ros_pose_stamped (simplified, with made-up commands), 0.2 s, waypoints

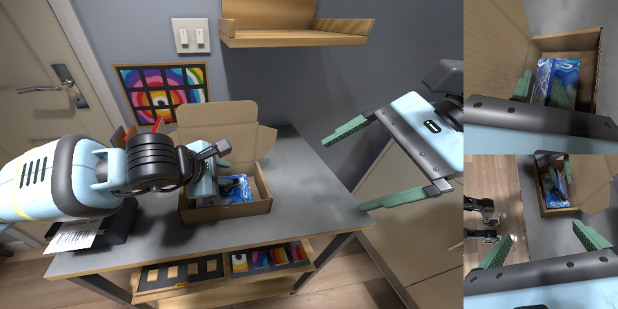R 401 -234 997, 24 59 -77, 95 2 31, 110. L 533 -45 882, 44 -59 -67, -83 1 -56, 33. Base. Camera 235 -13 1194, 76 -12 -64, -15 -99 0
right_pose: {position: {x: 0.4013, y: -0.2336, z: 0.9970}, orientation: {x: -0.623, y: -0.706, z: -0.318, w: 0.113}}
right_gripper: {position: 0.1100}
left_pose: {position: {x: 0.5334, y: -0.0454, z: 0.8818}, orientation: {x: 0.575, y: -0.711, z: 0.405, w: 0.015}}
left_gripper: {position: 0.0328}
base: {forward: 0.0000, left: 0.0000, turn_left: 0.000}

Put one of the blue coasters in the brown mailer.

right_pose: {position: {x: 0.4010, y: -0.2338, z: 0.9977}, orientation: {x: -0.624, y: -0.705, z: -0.318, w: 0.114}}
left_pose: {position: {x: 0.5340, y: -0.0425, z: 0.8805}, orientation: {x: 0.605, y: -0.709, z: 0.363, w: -0.008}}
left_gripper: {position: 0.0428}
base: {forward: 0.0002, left: -0.0006, turn_left: 0.000}
